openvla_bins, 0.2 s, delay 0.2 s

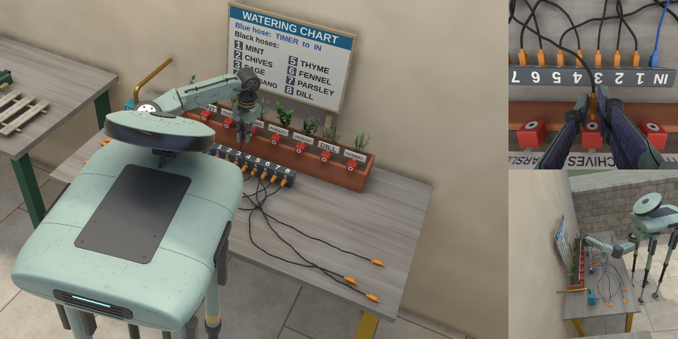R -37 -120 1883, -7 74 67, -91 -32 26, 13. Base. Camera 1320, 6 -74 -67

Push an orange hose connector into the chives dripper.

128 128 128 128 128 128 0 128 128 128
